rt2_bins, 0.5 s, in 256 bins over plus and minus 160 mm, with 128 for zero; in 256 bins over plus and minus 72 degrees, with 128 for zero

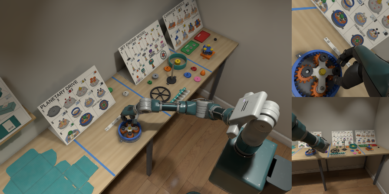R 664 -101 70, 0 0 -100, 98 17 0, 33, tips 14 23 125, 24 70 125, 6 71 125, -10 40 66, -22 39 60. Base. Camera 131 522 1351, 34 -51 -79, -84 -55 0

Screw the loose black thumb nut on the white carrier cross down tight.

0 125 127 120 128 128 128 171 129 128 127 128 128 128 128 128 128 128 128 128 128 128 128 128 128 128
